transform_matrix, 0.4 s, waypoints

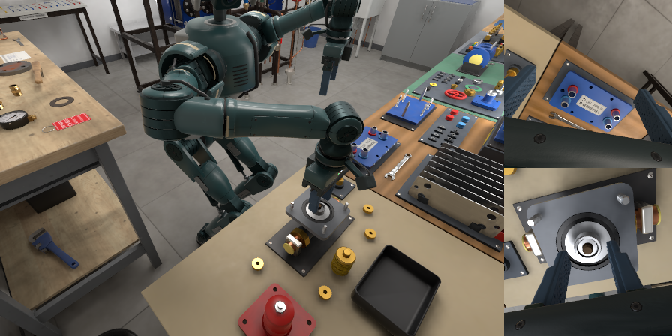R 486 -357 903, 1 1 -100, -34 -94 -1, 41. L 395 10 1022, 0 0 -100, 0 100 0, 110. Base. Camera 507 -779 1354, -31 67 -67, 90 43 1
right matrix: 0.940 -0.340 0.007 0.486 -0.340 -0.940 0.010 -0.357 0.003 -0.012 -1.000 0.903; gripper: 0.041
left matrix: -1.000 -0.002 0.001 0.395 -0.002 1.000 -0.001 0.010 -0.001 -0.001 -1.000 1.022; gripper: 0.110
base: 0.000 0.000 0.000

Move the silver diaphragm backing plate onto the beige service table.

right matrix: 0.943 -0.332 0.007 0.486 -0.332 -0.943 0.010 -0.357 0.003 -0.012 -1.000 0.882
left matrix: -1.000 -0.002 0.000 0.395 -0.002 1.000 -0.001 0.010 0.000 -0.001 -1.000 1.022
